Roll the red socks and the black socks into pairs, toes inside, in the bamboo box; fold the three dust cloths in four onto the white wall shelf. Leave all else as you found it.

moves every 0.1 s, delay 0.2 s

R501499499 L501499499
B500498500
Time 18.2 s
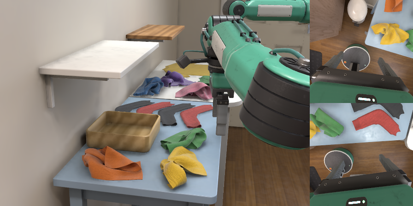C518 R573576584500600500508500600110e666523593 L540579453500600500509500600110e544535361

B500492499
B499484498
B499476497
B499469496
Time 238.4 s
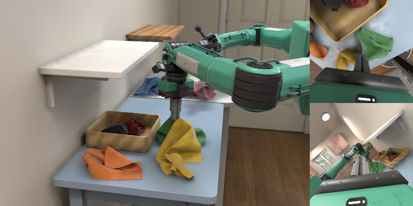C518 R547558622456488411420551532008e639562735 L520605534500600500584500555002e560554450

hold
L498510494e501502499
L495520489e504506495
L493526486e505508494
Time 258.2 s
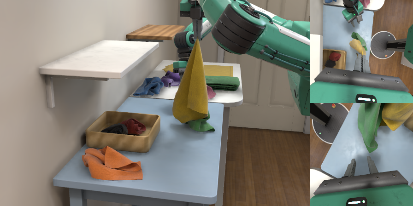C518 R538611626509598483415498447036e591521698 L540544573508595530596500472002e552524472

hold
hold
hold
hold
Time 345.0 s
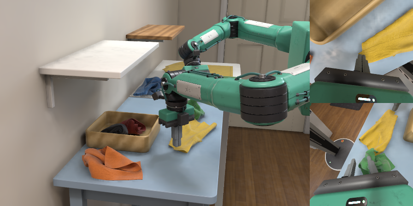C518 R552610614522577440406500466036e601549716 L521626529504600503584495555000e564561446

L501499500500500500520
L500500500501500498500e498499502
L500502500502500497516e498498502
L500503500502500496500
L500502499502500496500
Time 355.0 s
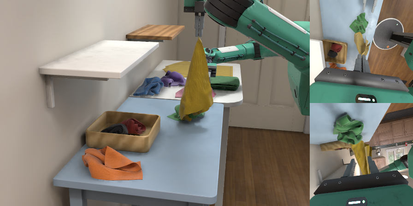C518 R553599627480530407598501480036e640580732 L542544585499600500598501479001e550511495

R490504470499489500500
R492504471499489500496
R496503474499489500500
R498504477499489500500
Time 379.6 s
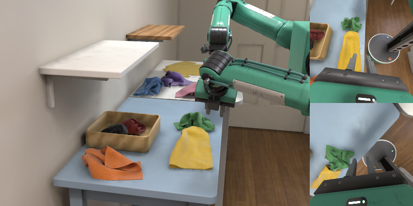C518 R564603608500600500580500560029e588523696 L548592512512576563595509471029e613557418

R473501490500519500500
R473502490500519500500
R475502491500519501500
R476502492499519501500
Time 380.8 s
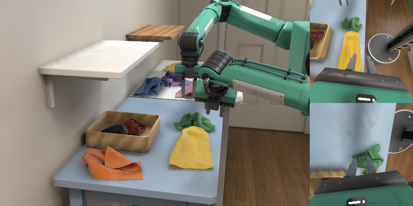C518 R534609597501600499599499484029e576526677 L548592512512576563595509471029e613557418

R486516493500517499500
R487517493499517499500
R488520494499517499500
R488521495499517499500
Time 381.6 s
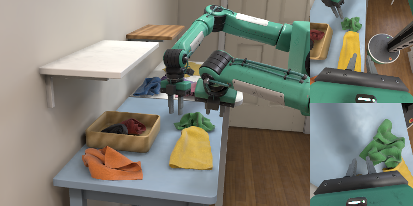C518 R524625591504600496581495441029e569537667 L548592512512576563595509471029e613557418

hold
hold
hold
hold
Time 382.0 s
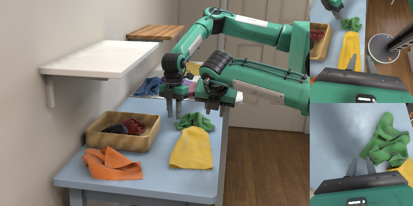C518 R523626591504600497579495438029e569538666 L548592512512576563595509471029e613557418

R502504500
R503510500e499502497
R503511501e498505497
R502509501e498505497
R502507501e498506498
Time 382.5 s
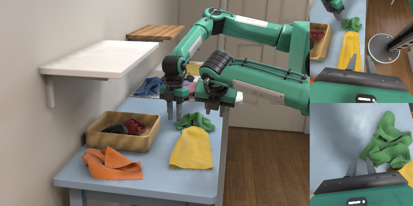C518 R524630591504600497579495439029e568538666 L548592512512576563595509471029e613557418

R501505500
R501503500
R501502501
hold
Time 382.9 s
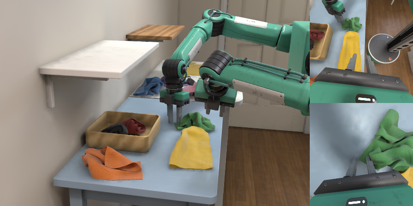C518 R524632591504600497579495439029e568540665 L548592512512576563595509471029e613557418

hold
R501501501500500500495 L501499501
R501501502500500500489
R500501502
R500500502500500500494
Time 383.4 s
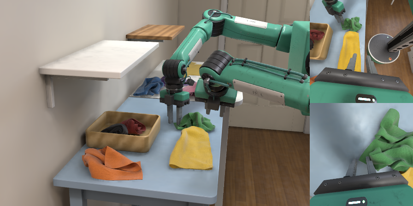C518 R523632591504600497579495439018e568540665 L548592512512576563595509471029e613557418

hold
R500500502500500500496
R500500502
R500501502499500500495
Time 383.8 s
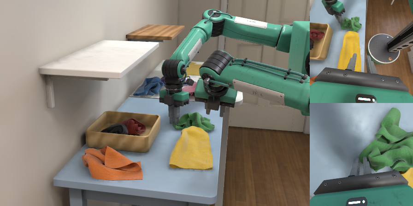C518 R523632592504600497579495439006e568540666 L548592512512576563595509471029e613557418

hold
R500501502500500500500
hold
hold
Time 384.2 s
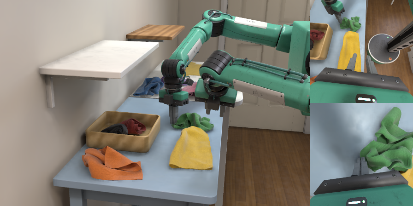C518 R523632592504600496579495439002e568540666 L548592512512576563595509471029e613557418

hold
R502494505500499501500
R504488510
R506483512500499501500
R506481512501498501500
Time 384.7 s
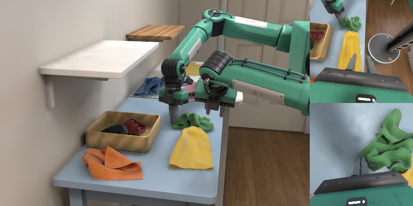C518 R523629595503600497579495439002e569539668 L548592512512576563595509471029e613557418

R507481510
R507480510501498500500
R508478511500497500500
R509477512500496501500
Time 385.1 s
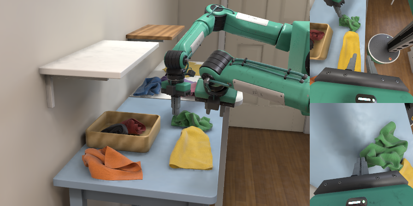C518 R525622598502600498581497441002e572533673 L548592512512576563595509471029e613557418

R511475512501496501500
R513473512501496501500
R514472511501496501500e512482511
R514472511500495501500e513482511
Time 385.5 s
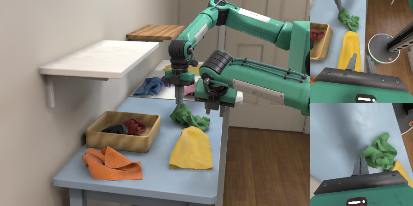C518 R530611604501600499584498446002e577527679 L548592512512576563595509471029e613557418

R514471510500495500500
R514470509501496500500
R512471506501496501500
R511470504500496501500
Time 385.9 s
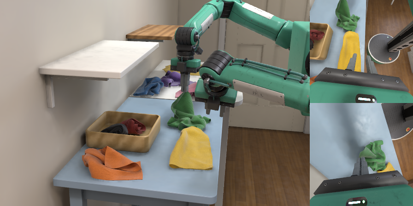C518 R535600607500600499587499451002e582520684 L548592512512576563595509471029e613558418

R509470501500495500500
R508469498500495500500
R507469495500495500500
R507468492500495500500
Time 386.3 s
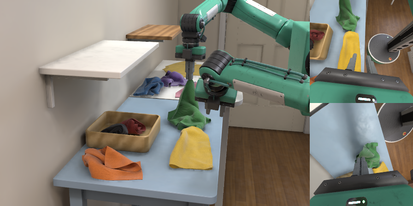C518 R538588607500600500590500457002e586514686 L548592512512576563595509471029e613557418

R506468490500495500500e503485491
R506468489500495500500
R505469488500495500500
R504470487500495500500
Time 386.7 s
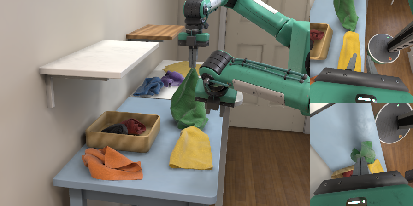C518 R541573602500600500593500464002e588508683 L548592512512576563595509471029e613557418

R503472487500495500500
R503474488500496500500
R503475488500496500500
R502476489500497500500
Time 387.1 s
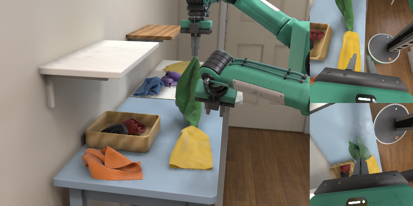C518 R541561597500600500596500470002e588504679 L548592512512576563595509471029e613557418

R501478488500497501500e500490485
R501479487
R501479486500498500500
R501481486500497500500
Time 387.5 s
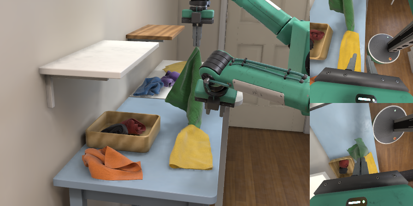C518 R541552591499600500596501474002e589500673 L548592512512576563595509471029e613557418

R500482486500497500500
R500483485499497500500
R500483485
R500485486500498500500
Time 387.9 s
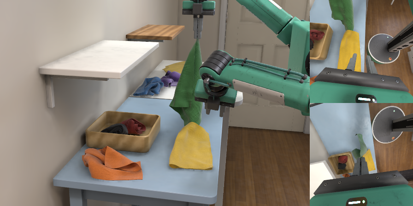C518 R541546585500600500597500477002e588497666 L548592512512576563595509471029e613557418

R501491491
hold
hold
hold
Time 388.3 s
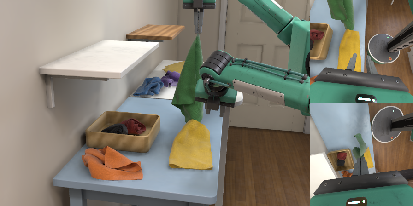C518 R541542581500600500598500479002e587496662 L548592512512576563595509471029e613557418

hold
hold
R502499501
hold
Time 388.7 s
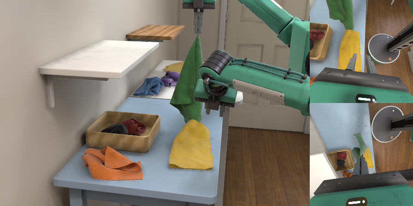C518 R541542581500600500598500479002e587496662 L548592512512576563595509471029e613557418

hold
hold
hold
hold
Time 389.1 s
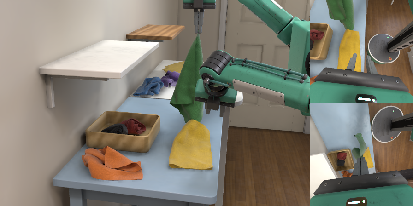C518 R541542581500600500598500479002e587496662 L548592512512576563595509471029e613557418

hold
hold
hold
hold
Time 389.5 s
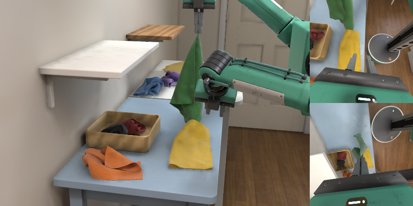C518 R541542581500600500598500479002e587496662 L548592512512576563595509471029e613557418

hold
hold
hold
hold
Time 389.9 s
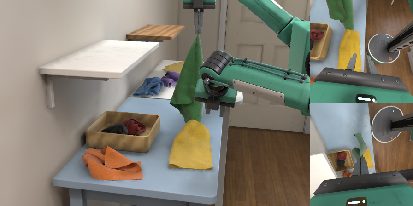C518 R541542581500600500598500479002e587496662 L548592512512576563595509471029e613557418

hold
hold
hold
hold
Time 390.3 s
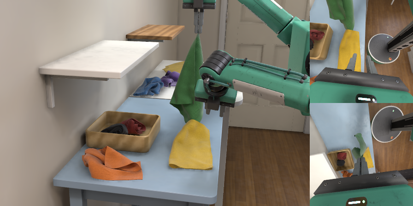C518 R541542581500600500598500479002e587496662 L548592512512576563595509471029e613557418

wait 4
Le499499501
Le499499501
Le499499501
Le499500501
Le499500501
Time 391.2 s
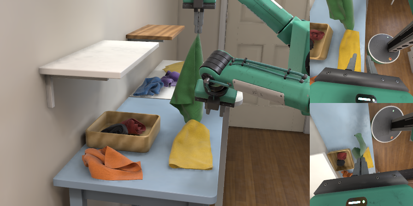C518 R541542581500600500598500479002e587496662 L548592512512576563595509471029e613557418

Le499500501
Le499500501
Le499500501
Le499500501
Le499499501
Le499499501
Le499500501
Le499500501
Le499500501
L501499502501499500500e500500500
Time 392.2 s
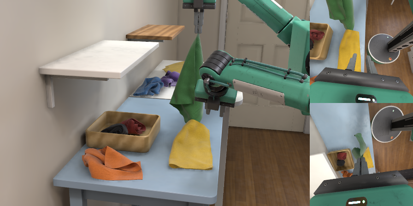C518 R541542581500600500598500479002e587496662 L548592512512576563595509471029e613557418

L501499510504496501500e501500500
L500499520507493502500e502500500
L499499526509491503500e501500500
Re500501499 L499500527510491503500e501468501
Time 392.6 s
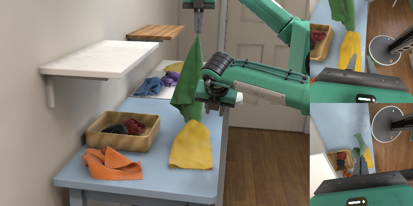C518 R541542581500600500598500479002e587496662 L548592516508573568597512477029e614557418

L498500526510491502500
L498500532512489503500
L497500542515487504500
L496501549517485504500
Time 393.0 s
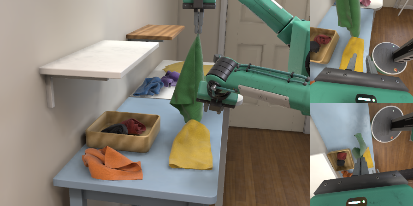C518 R541542581500600500598500479002e587496662 L547592521499567575598516487029e615555418

L495502553519483505500
L495502554520482505500
L495502550520482505500
L495501543519483504500
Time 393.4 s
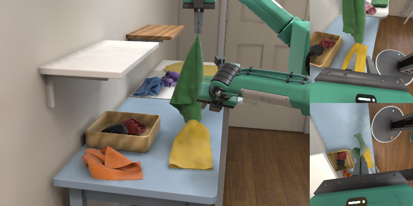C518 R541542581500600500598500479002e587496662 L545593532488557581598520500029e613553418

L496500531514487503500
L496500523510490503500
L497502521509491503500
L497503520509492503500e491536506
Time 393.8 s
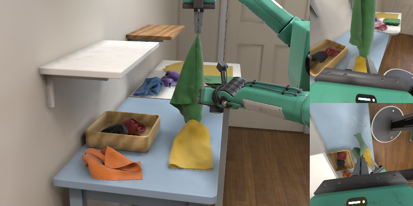C518 R541542581500600500598500479002e587496662 L542594547467536587594522526029e608564420

L497502520509492503500e494550510
L497502520509491502500
L497501514507492502500
L498500506504496501500
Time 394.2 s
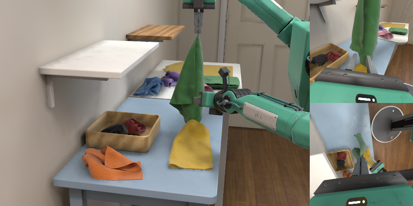C518 R541542581500600500598500479002e587496662 L541595555456523587589521540029e606584424

hold
hold
hold
L501500501
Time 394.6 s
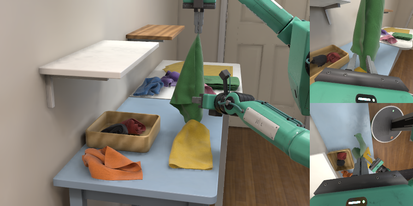C518 R541542581500600500598500479002e587496662 L540595556454521586588520542029e607591426

L498502507
L494505513
L493506515
L493505514
